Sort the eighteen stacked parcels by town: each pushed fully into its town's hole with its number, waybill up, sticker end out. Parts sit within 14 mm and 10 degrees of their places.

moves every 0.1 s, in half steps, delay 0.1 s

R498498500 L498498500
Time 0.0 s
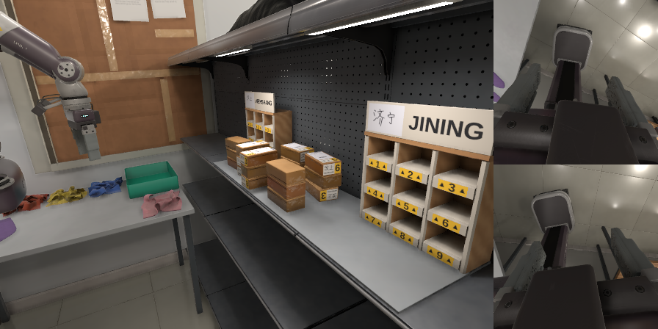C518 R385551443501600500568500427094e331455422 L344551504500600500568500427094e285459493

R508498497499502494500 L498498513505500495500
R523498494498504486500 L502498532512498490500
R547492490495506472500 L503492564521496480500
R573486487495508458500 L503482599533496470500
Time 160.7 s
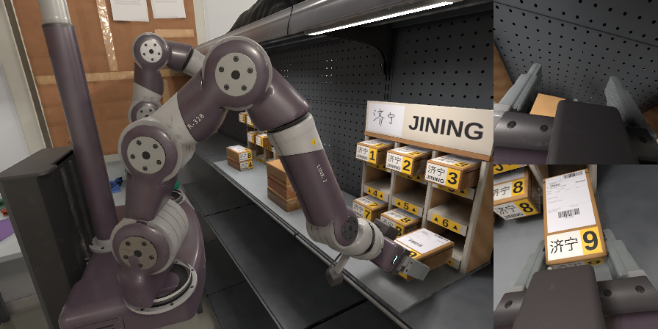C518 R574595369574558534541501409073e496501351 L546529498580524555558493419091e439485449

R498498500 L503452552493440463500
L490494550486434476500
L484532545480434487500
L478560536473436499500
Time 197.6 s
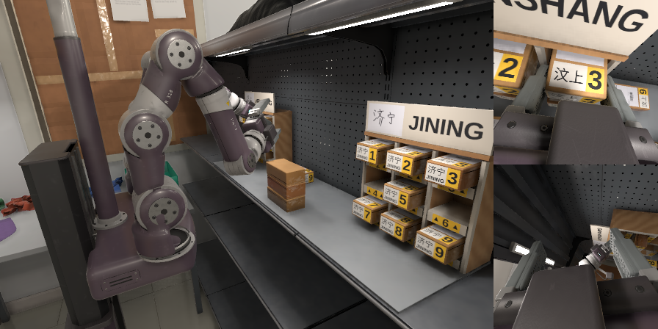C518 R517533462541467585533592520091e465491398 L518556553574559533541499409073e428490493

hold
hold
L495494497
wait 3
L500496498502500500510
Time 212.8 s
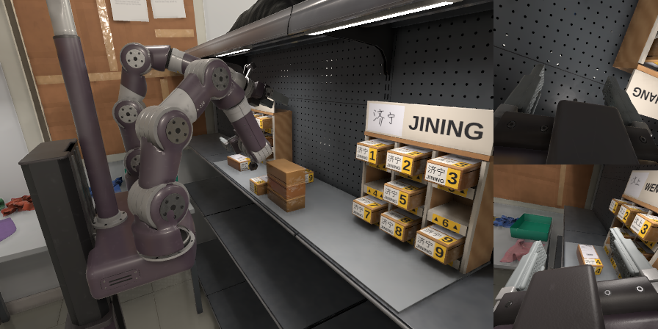C518 R483557511459500591578448535091e477505424 L529531515581544538450518585084e417487478

R490542538519478409500
R500542535521478409500
R506544533523476409500
R512544532525474410500
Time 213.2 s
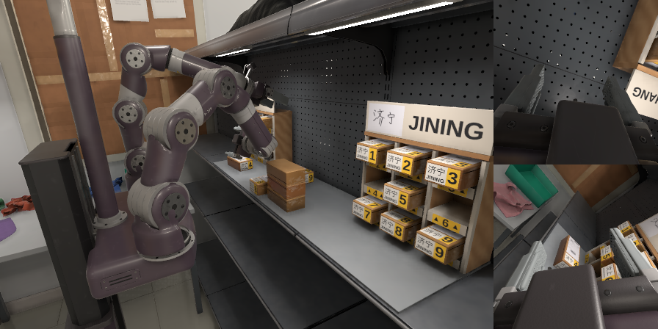C518 R483566519449517584520407531091e480510430 L529531515581544538450518585084e417487478

R516544532527472410500
R520546531527470412500
R524548532528468414500
R529550536530466414500
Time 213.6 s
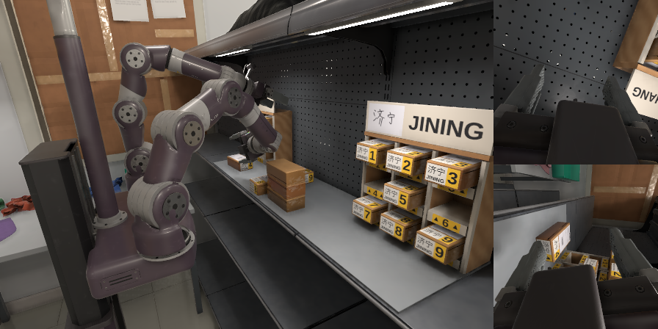C518 R487577527447535578453412508091e483517436 L529531515581544538450518585084e417487478

R530550535530464416500
R533554537530462416500
R533554541530462416500
R533546549531464422500
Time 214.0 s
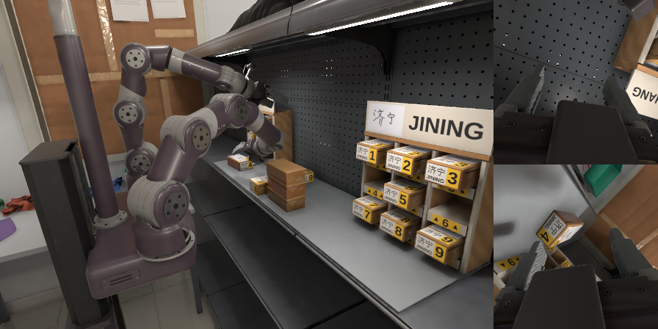C518 R494588536453549573414458472091e486528443 L529531515581544538450518585084e417487478

R528536558530466430500
R512524555524476451500
R497514543516488473500
R494506521508496488500
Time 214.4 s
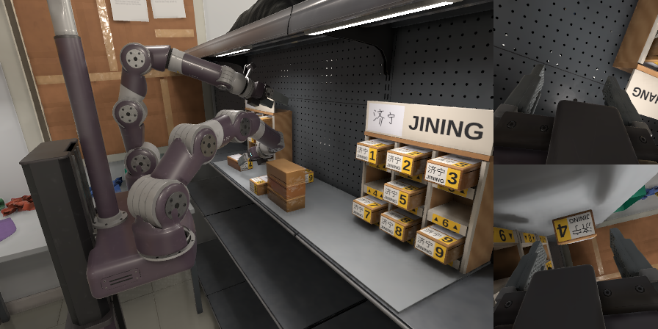C518 R497595547458554573413499451091e487538450 L529531515581544538450518585084e417487478

hold
hold
hold
hold
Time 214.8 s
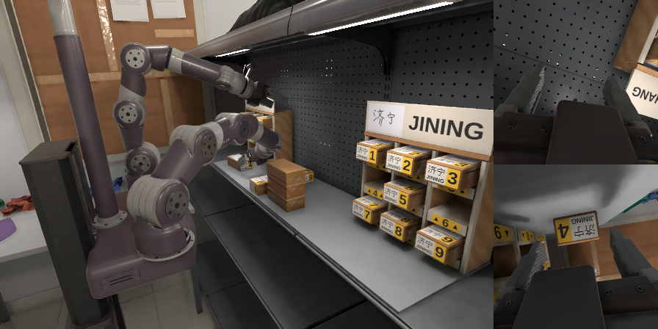C518 R497595548459553574413501451091e486539451 L529531515581544538450518585084e417487478

hold
L499498496
hold
L499498494
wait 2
